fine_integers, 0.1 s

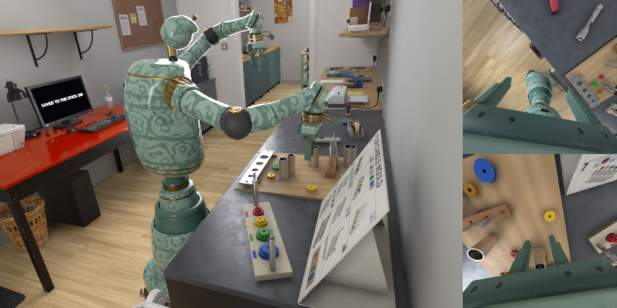R 464 -451 131, -7 4 -100, -63 -78 1, 36. L 474 110 368, 0 0 -100, 0 -100 0, 110. Base. Camera -3 -1360 569, 19 90 -38, 97 -24 -8
46437,-45080,13072,-29480,10361,1218,3617,47401,11042,36776,-31404,-11,7,11000,0,0,0

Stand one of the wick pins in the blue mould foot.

51002,-42725,14459,-30158,8567,963,3617,47392,11047,36798,-31416,-13,4,11000,5,-2,1
